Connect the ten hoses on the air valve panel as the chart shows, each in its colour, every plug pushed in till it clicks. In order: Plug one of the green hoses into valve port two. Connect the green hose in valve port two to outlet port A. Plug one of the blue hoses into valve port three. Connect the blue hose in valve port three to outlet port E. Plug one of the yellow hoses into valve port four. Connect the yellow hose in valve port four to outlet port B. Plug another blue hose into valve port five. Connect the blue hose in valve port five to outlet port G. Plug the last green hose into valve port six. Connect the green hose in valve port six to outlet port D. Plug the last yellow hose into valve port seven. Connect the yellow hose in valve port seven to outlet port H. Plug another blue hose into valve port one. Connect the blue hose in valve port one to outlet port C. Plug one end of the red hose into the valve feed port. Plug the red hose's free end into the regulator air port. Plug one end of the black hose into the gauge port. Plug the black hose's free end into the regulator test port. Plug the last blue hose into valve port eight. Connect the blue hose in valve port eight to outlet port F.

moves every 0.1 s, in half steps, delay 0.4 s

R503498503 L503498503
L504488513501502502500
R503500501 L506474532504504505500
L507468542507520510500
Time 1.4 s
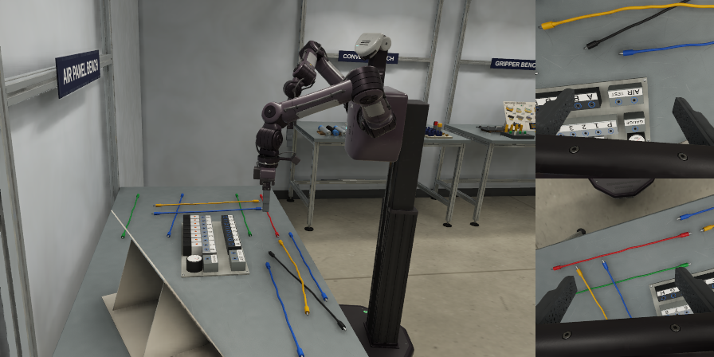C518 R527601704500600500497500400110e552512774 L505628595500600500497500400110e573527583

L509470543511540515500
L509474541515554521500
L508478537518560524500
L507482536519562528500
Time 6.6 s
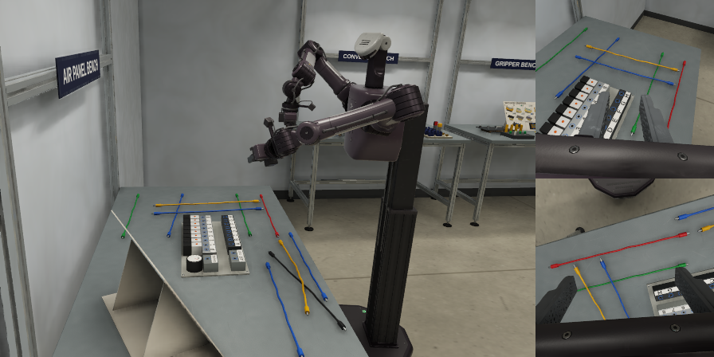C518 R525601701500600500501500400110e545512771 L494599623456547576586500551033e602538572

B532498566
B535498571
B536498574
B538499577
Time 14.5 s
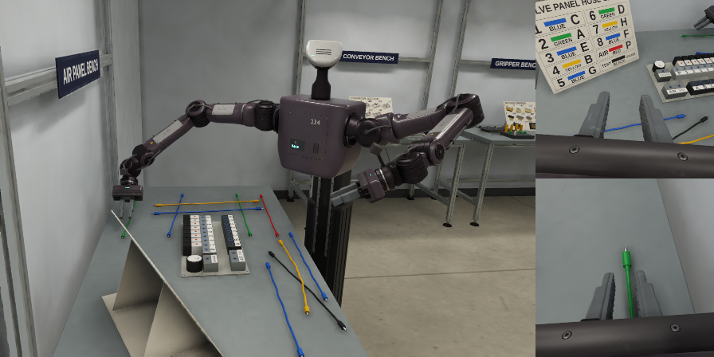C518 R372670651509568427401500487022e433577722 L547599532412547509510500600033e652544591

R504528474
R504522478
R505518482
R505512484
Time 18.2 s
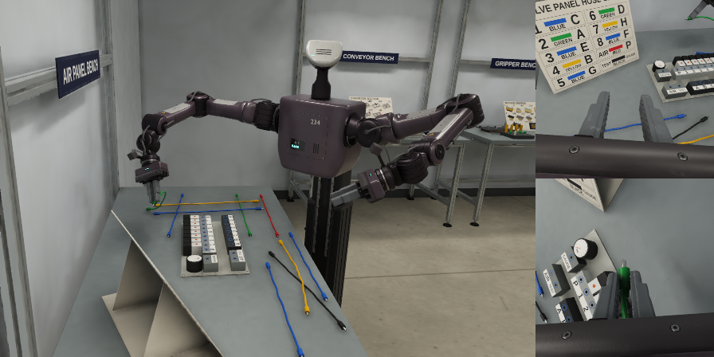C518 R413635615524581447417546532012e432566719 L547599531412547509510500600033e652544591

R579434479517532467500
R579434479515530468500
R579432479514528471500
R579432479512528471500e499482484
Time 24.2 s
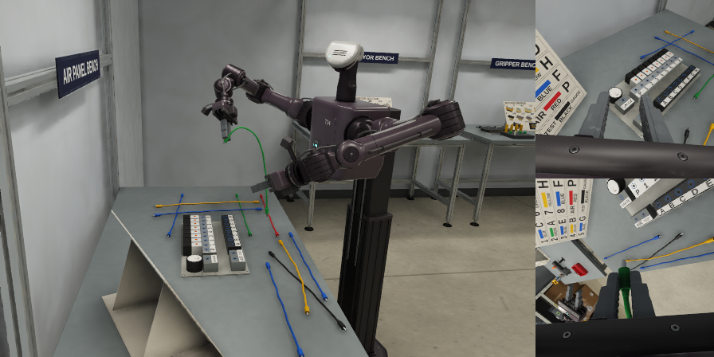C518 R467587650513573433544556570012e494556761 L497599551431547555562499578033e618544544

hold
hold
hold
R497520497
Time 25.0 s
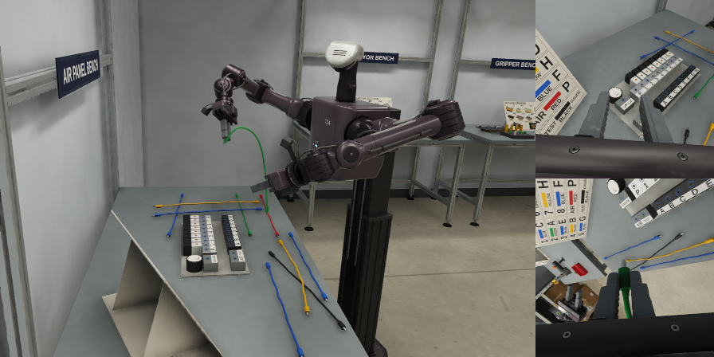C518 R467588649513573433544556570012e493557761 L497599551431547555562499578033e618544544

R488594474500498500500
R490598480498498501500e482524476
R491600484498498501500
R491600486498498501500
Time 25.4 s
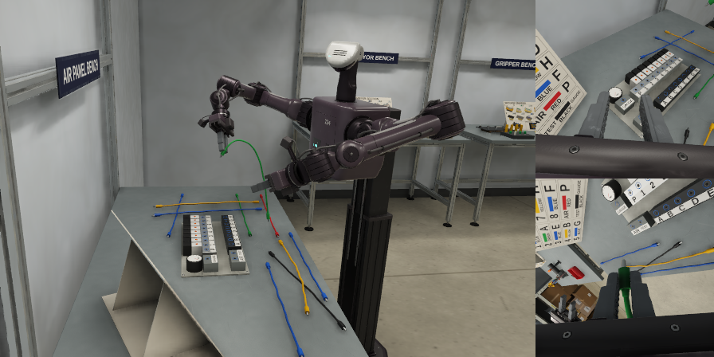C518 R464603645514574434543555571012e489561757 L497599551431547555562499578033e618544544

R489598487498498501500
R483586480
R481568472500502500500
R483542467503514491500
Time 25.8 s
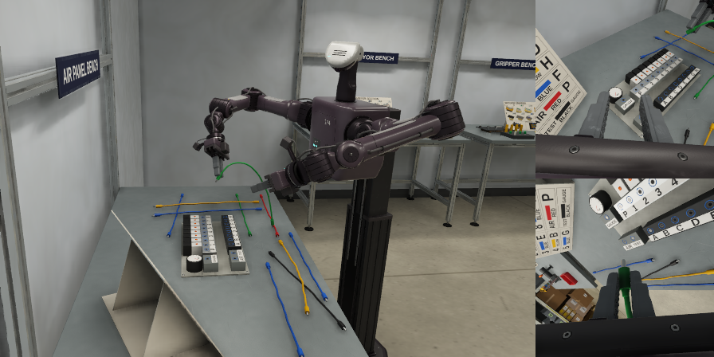C518 R461626639516573434542555572012e485567752 L497599551431547555562500578033e618544544

R487518464504530480500
R489512466504538474500e483512467
R492516469506540471500
R489522472506542471500
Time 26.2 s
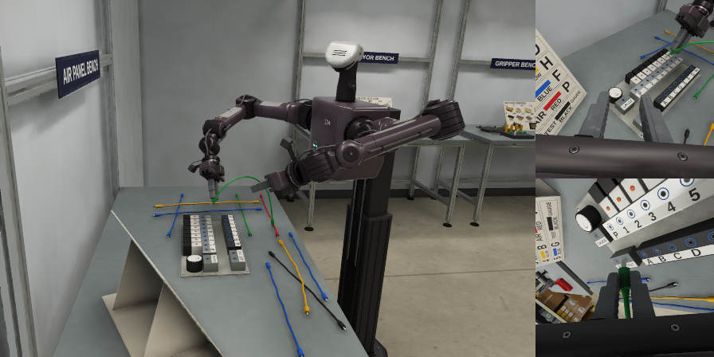C518 R457644634517573434543555572012e481574744 L497599551431547555562499578033e618544544

R492530473506540471500
R493534479504540472500
R495538483503540470500
R496540489504538472500
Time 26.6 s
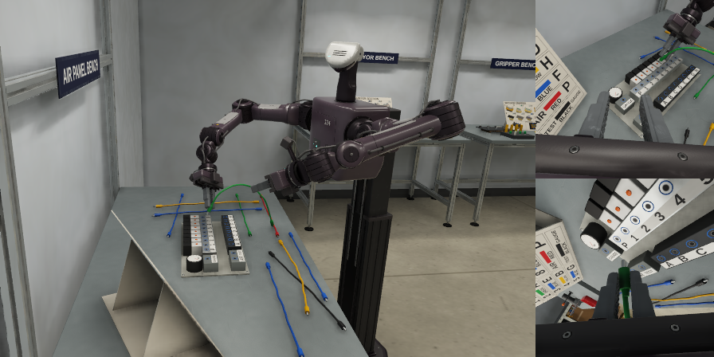C518 R455647626513573433572540557012e478578738 L497599551431547555562500578033e618544544

R496540495502536474500
R499536498502532479500
R500528500501524483500
R502520499500516487500
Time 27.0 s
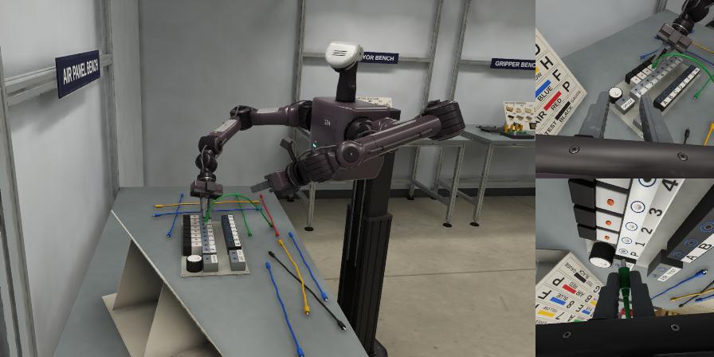C518 R453656621509573432593519532012e478585734 L497599551431547555562499578033e618544544

R503514501501510491500
R501506504501506497500
R501500504500502500500
hold
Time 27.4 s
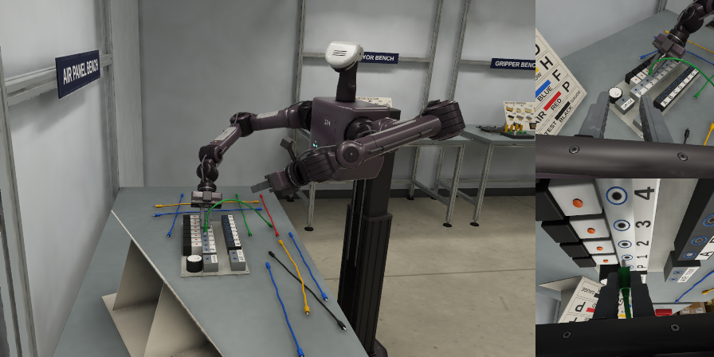C518 R452663620505573432599503511012e479590733 L497599551431547555562499578033e618544545

R501498502
hold
hold
hold
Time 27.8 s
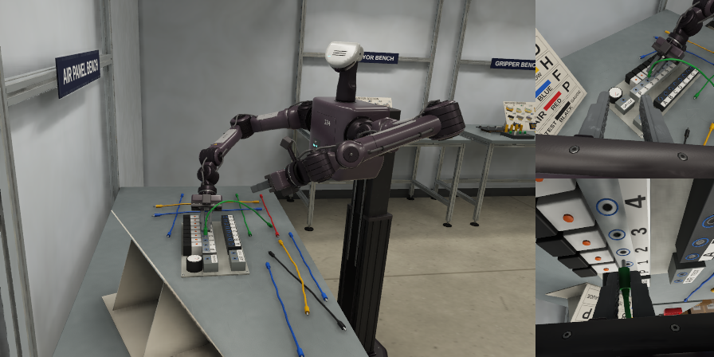C518 R453665620505573432600501507012e479591733 L497599551431547555562499578033e618544544

hold
R501500504497498499500
R503504503
R503506501
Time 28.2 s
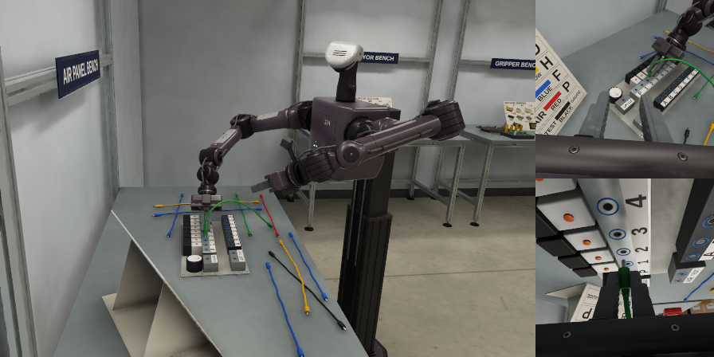C518 R452665619505573432600501507012e479591733 L497599551431547555562499578033e618544544

R503506501497498499500
R501508502
R501508502
R501508502
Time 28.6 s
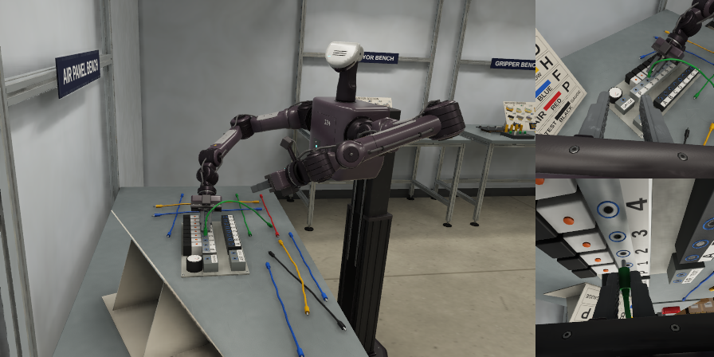C518 R453666619506572431600500508012e479591733 L497599551431547555562499578033e618544544

R503508503
R503508503
R501510504
R501512504
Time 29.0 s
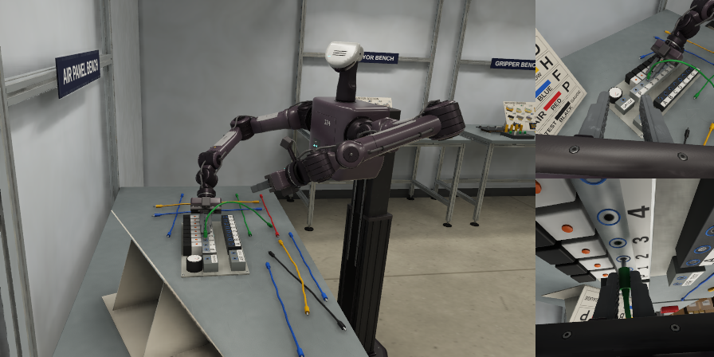C518 R452668619507572431600500509012e479593732 L497599551431547555562499578033e618544544

R501514504
R501516504
R501518504
R501520504
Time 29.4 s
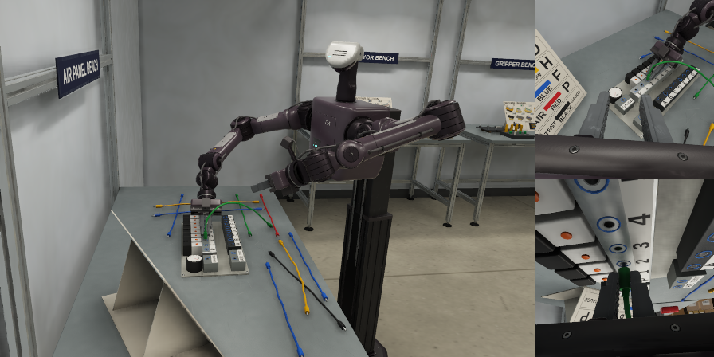C518 R453669619507571430600500509012e479593732 L497599551431547555562500578033e618544544

R501522504e499502490
R503522503e499502490
R501524504e498504488
R501520504
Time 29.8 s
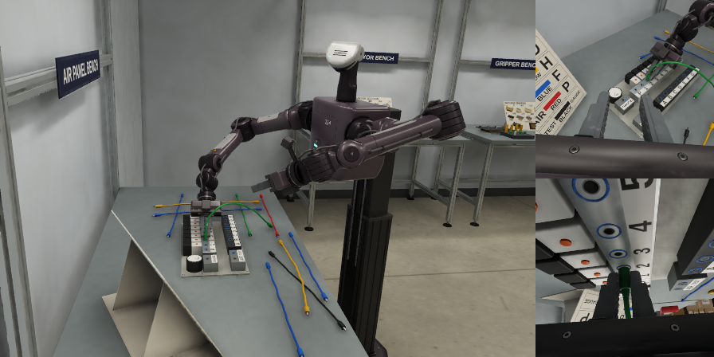C518 R452671619507571430600500509012e479594732 L497599551431547555562500578033e618544544

R501516504
R503512503
R503506503
hold
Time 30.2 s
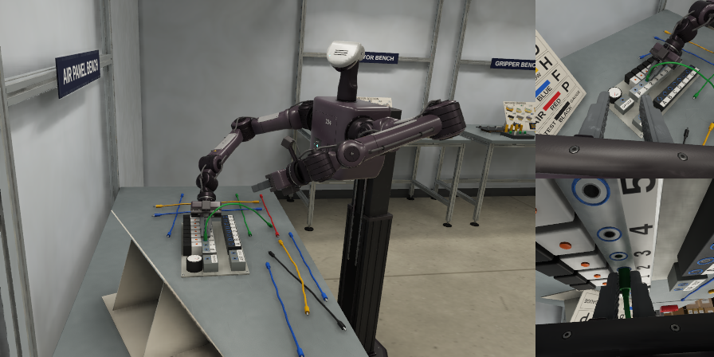C518 R452671619507570429600500509012e479594731 L497599551431547555562500578033e617544544

hold
hold
hold
R501500504
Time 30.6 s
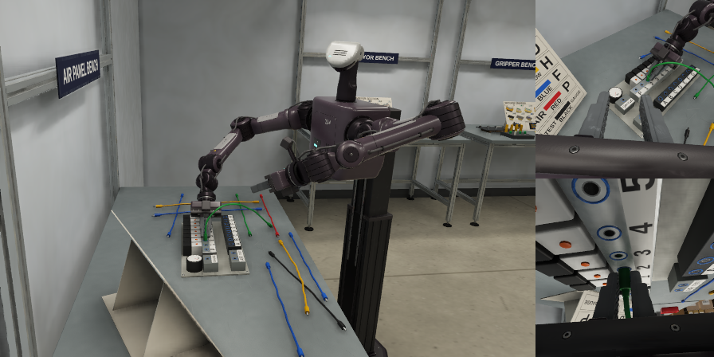C518 R452671619507571430600500509012e479593731 L497599551431547555562499578033e618544544

R501496504502500499514
R501496504502500499512
hold
hold
hold
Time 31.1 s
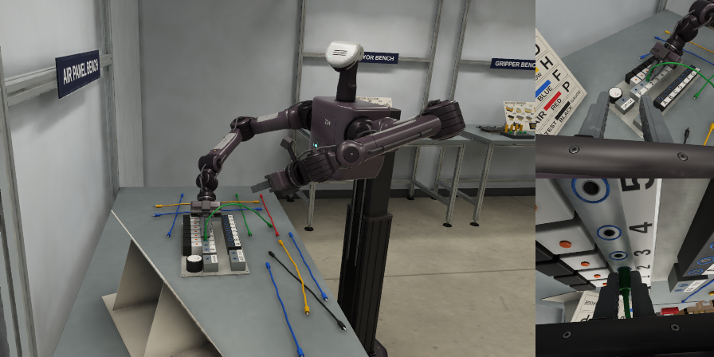C518 R452671619507572431600500509012e479593731 L497599551431547555562499578033e618544544

hold
R501496504
R501488510
R500476521
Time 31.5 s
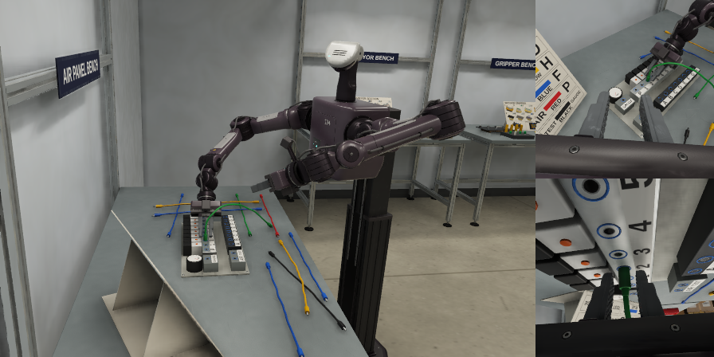C518 R453671620507572431600500509024e479593731 L497599551431547555562500578033e618544544

R499458536
R499448549
R512454557498500501500
R527466565497498499500
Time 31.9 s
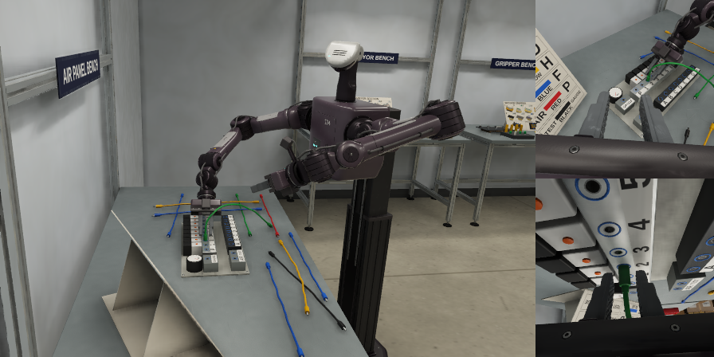C518 R452668621507572431600499509024e479591734 L497599551431547555562499578033e618544544

R546480580506496494500
R565492593517496488500
R576504596526500481500e525472547
R582512594532504475509
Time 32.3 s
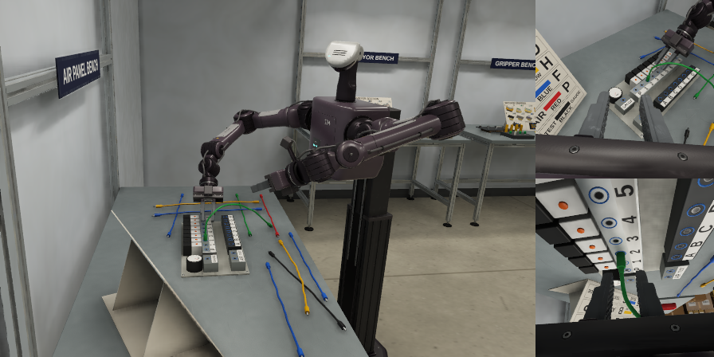C518 R455658634507572430600500509024e483587747 L497599551431547555562499578033e618544544

R587516590541506470500
R592518586548510466500
R599516580554516466500
R602510573557518469500e479494473
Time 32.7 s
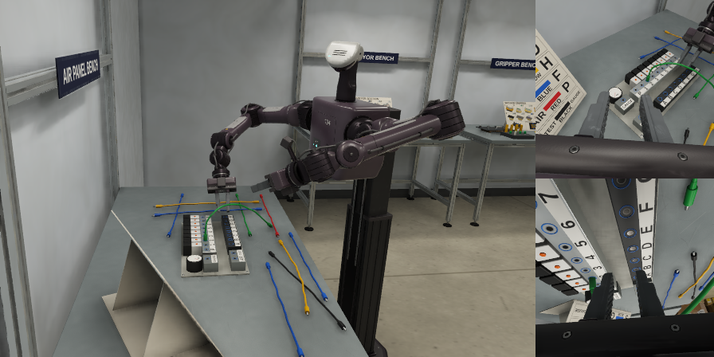C518 R470659654516581444599485508024e490581759 L497599551431547555562500578033e618544544

R597504555552518479500e475492466
R585500538544516486500e474484464
R564508522525508494500e481492472
R539518511510500499500e491504486
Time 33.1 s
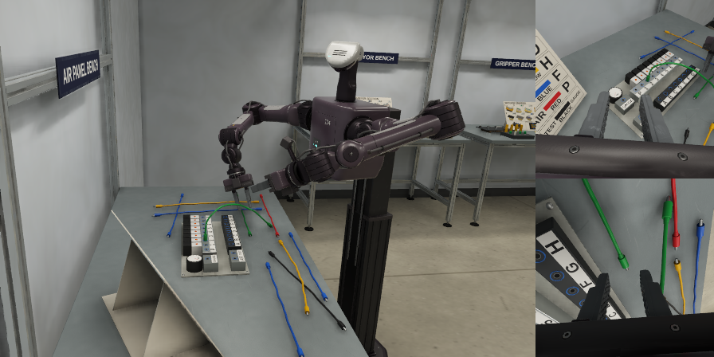C518 R494662673534591479591462483033e489579758 L497599551431547555562499578033e618544544

R519514507
hold
hold
hold
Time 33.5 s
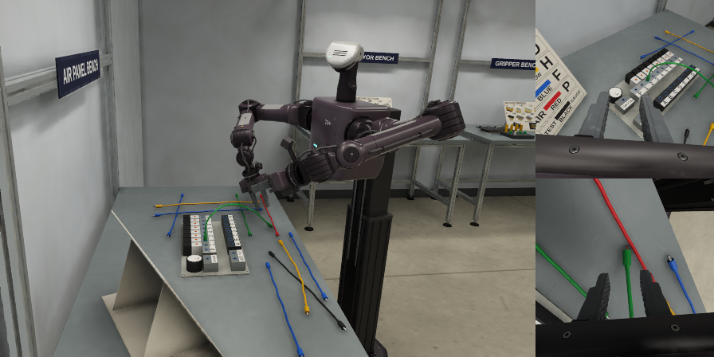C518 R505664677537593492588463472033e485578753 L497599551431547555562499578033e618544544

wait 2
R501500502
hold
R501500502
hold
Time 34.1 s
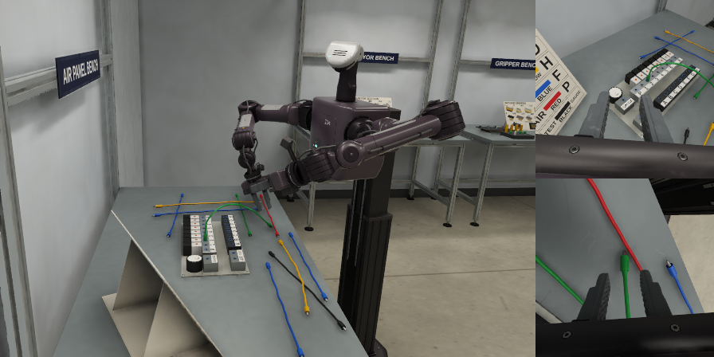C518 R506664677537593492588462472033e485578753 L497599551431547555562499578033e618544544

hold
R505516494501502497496
R509532489
R513540488503502497500
R513542489
R514538491502502499500
R513530496
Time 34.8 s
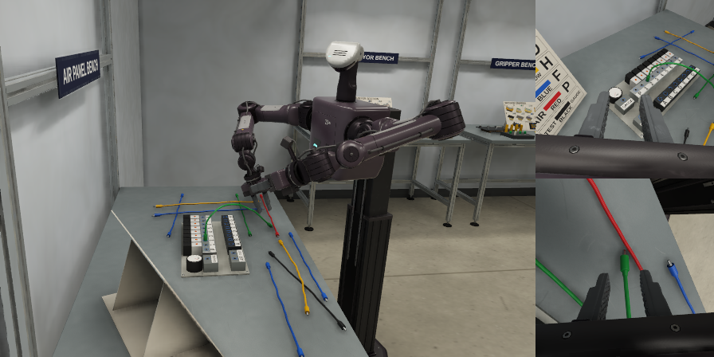C518 R507668676538592493588461471033e484580750 L497599551431547555562500578033e618544544

R513524500
R509520501
R507514502
R506512500
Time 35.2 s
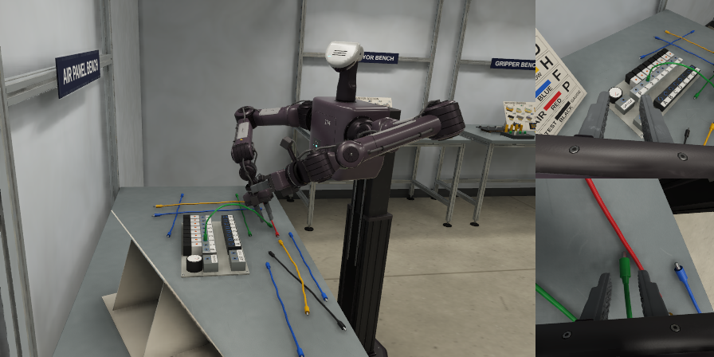C518 R509676673540592494587461469029e482585746 L497599551431547555562499578033e618544544

R504508501
R503504501
hold
R503500503
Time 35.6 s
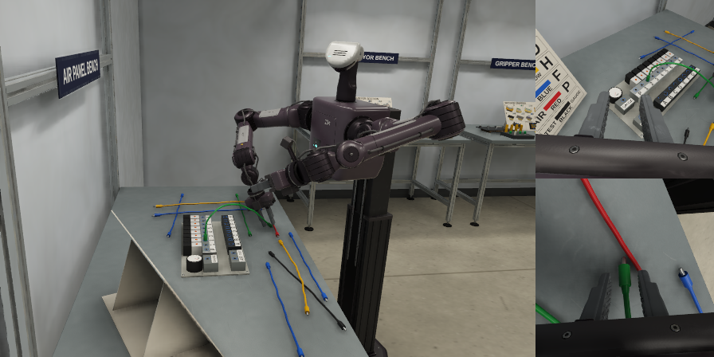C518 R511680673539592494587461469029e483587745 L497599551431547555562499578033e618544544

R503500503500500500471
hold
hold
hold
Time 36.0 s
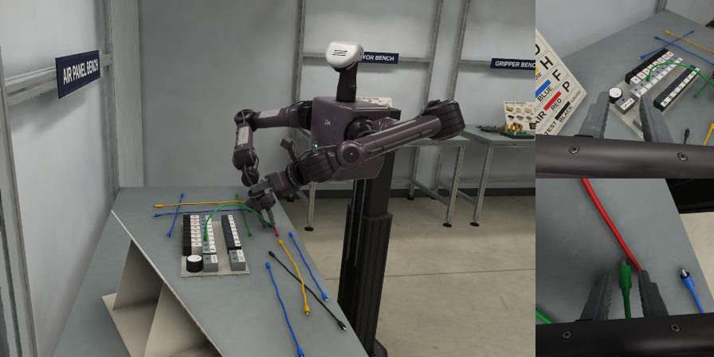C518 R511681673539592494587461469029e483588745 L497599551431547555562499578033e618544544

hold
hold
hold
hold
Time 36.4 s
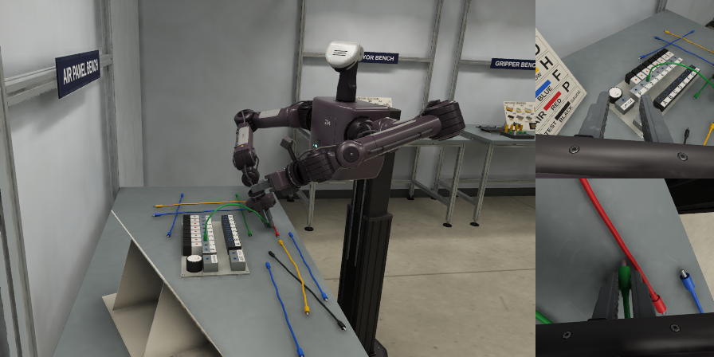C518 R511681673539592494587461469011e483588745 L497599551431547555562499578033e618544544

R499478503498500501500
R496460501495500506500
R491468497491502524500e506476519
R487482492488506542500
R481490487486518550500
R476494482485532551500
R474496479483542545500
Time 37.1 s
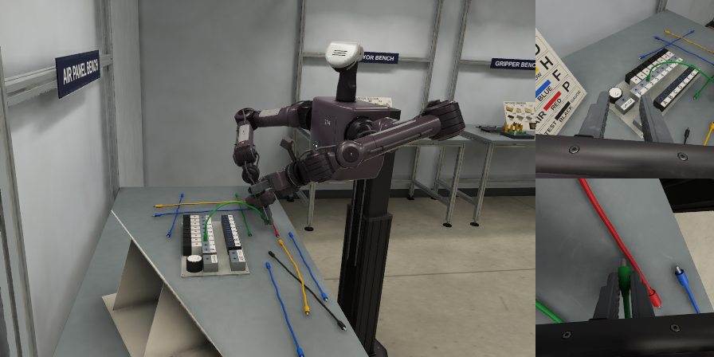C518 R510676673535593492588464470012e483584748 L497599551431547555562499578033e618544544

R472496477482546541500
R471496474478548536500
R470496470475550533500e495532478
R468496466472550532500e491532471
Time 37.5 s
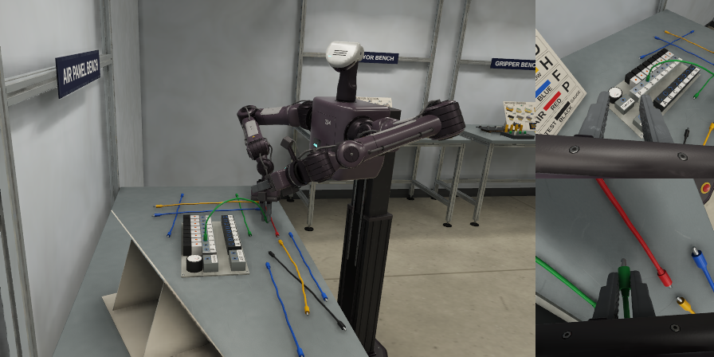C518 R506674669497598479590494456012e486586751 L497599551431547555562499578033e618544544

R467494462469548529500e486520461
R466492458466548525500e477506440
R459490450466548525500e474514422
R455486437467546523500e488536422
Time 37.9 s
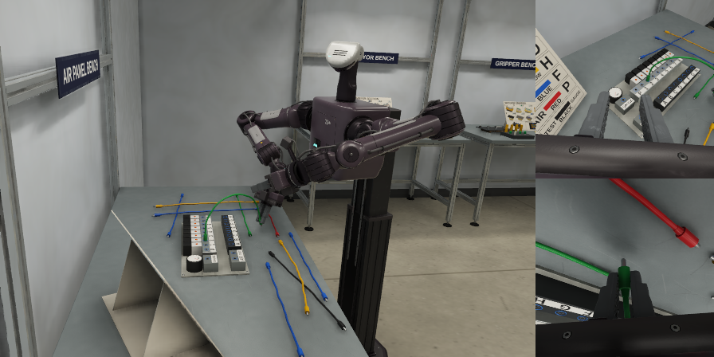C518 R499673662462588471567505426012e485593746 L497599551431547555562499578033e618544544

R453482425471542520500e501552430
R455478418485528517500
R461476416502514512500
R467474414512506498500
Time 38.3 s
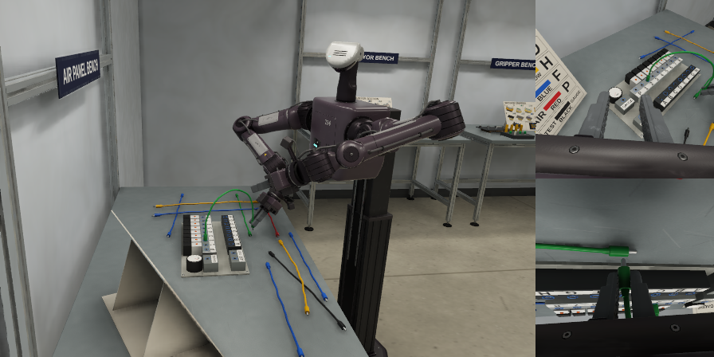C518 R490672652435570471535494407012e481598732 L497599551431547555562500578033e618544544

R471474415515500487500
R476478424515498483500
R481482433515498481500
R485496452510498486500
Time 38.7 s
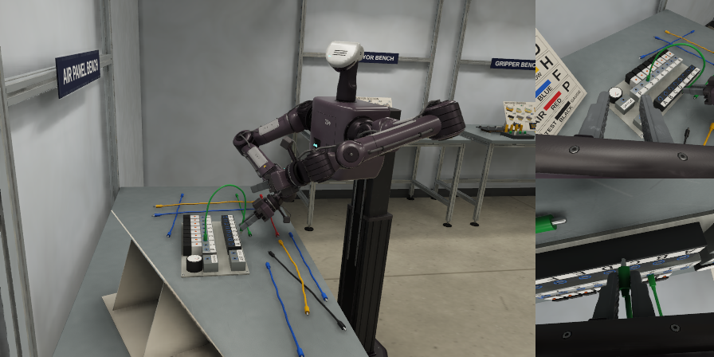C518 R481667633423561480517490402012e488615722 L497599551431547555562499578033e618544544

R489506470
R492504488
R497500499
hold
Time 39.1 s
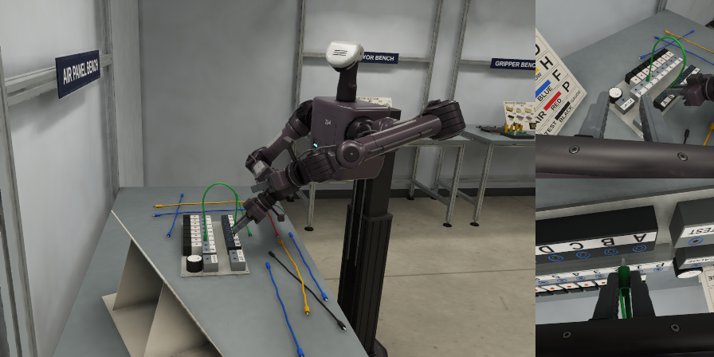C518 R476663617433573489515499401012e501630710 L497599551431547555562499578033e618544544

hold
hold
R501502502501500497500
R501506502501498497500
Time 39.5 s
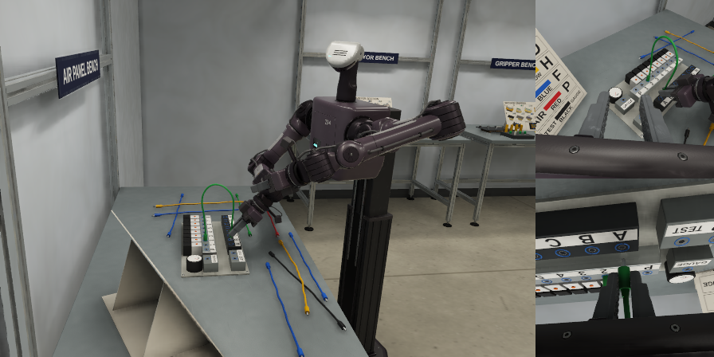C518 R475665614433574489516499401012e500629709 L497599551431547555562499578033e618544544

R501508502
R501506504
R501506504
R501506502499500498500
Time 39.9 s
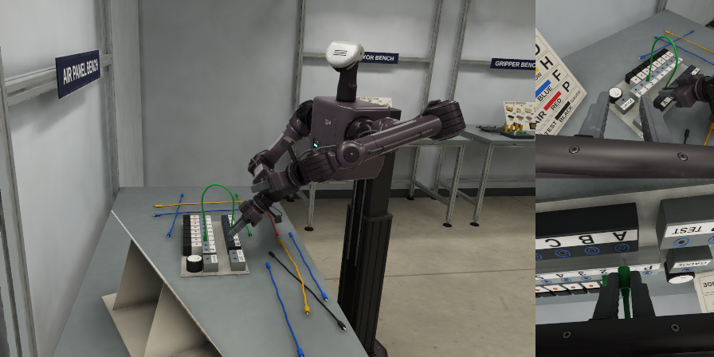C518 R475665614434574489516500401012e501630709 L497599551431547555562499578033e618544544

R501508502
R503508501
R501508502
R501508504
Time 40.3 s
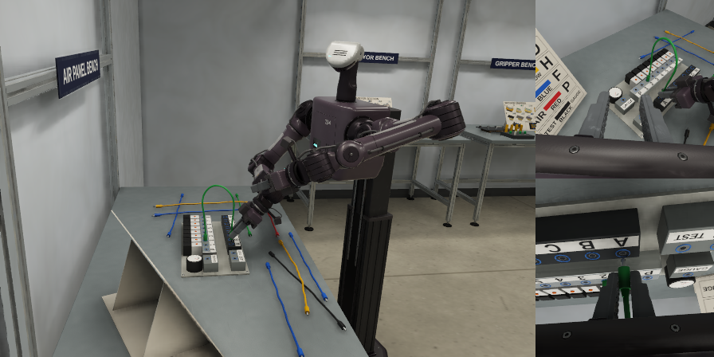C518 R475667614435575489517500401012e501629709 L497599551431547555562499578033e618544544

R501508504
R501510502
R501512502
R501512502
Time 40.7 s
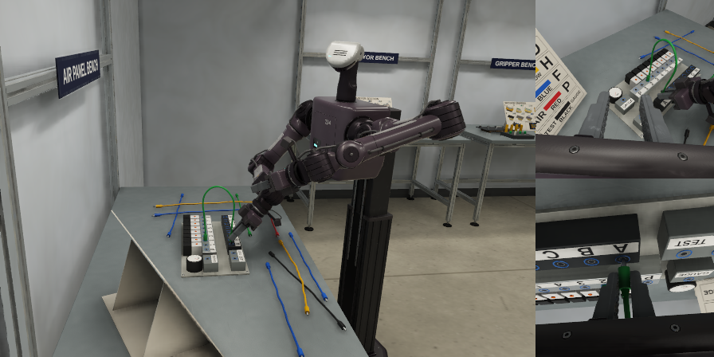C518 R475669614435575489517500401012e500629709 L497599551431547555562499578033e618544544

R501516502
R501518502
R501518502
R501518502
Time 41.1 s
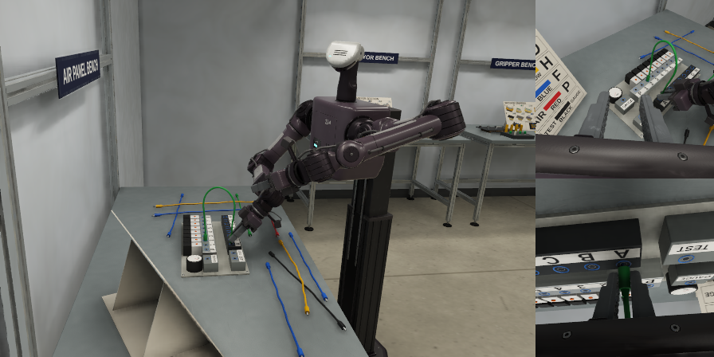C518 R475670614434575489517500401012e500628709 L497599551431547555562500578033e618544544

R501522502
R501526502
R501522502
R501518502
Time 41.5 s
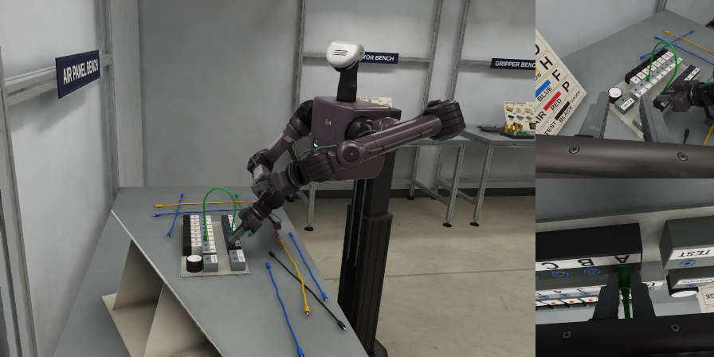C518 R475671614434574489517500401012e499628709 L497599551431547555562500578033e618544544

R501512502
R501508502
hold
hold
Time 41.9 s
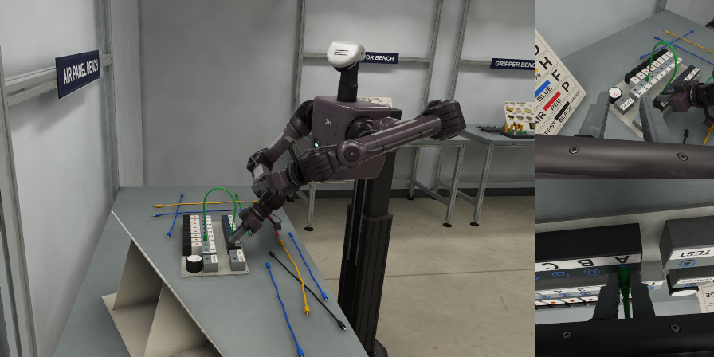C518 R475671614433574489517500401012e499628709 L497599551431547555562500578033e617544544

R501502502
R501496502499498498514
R501496502500498500512
R501496502500500500500
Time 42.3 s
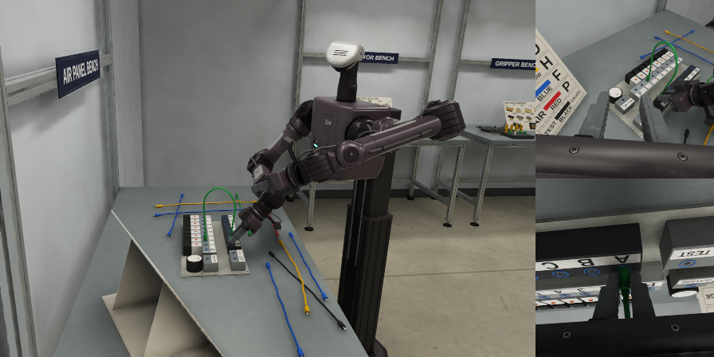C518 R475671614434574489517500401012e499628709 L497599551431547555562499578033e618544544

hold
R503496503
R509486503
R521474506
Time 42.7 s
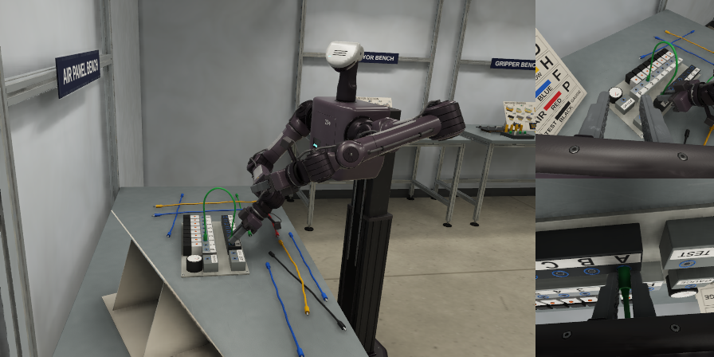C518 R475671614435575489517500401024e499629709 L497599551431547555562499578033e618544544

R534460508
R540448513
R532450528504494501500
R517462547511486503500e522518531
